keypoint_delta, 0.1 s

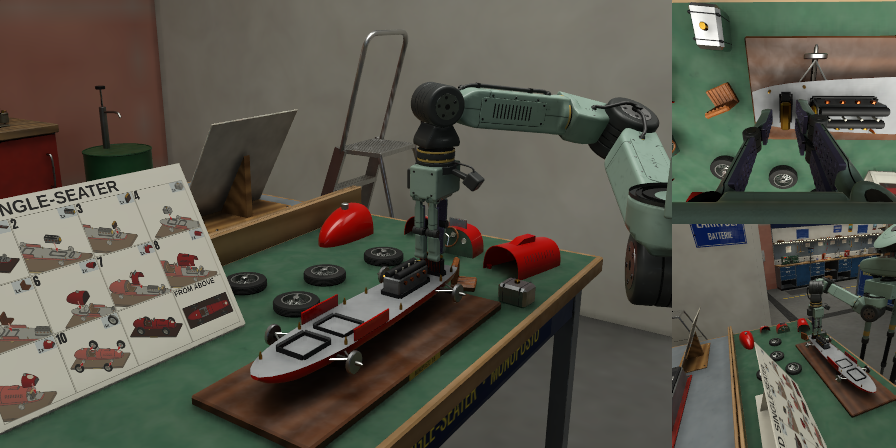R 164 389 1152, 0 100 1, -61 1 -79, 30. Base. Camera 508, 0 29 96, 100 1 0

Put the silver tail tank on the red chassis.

R530481504501500500500500501 B500500500
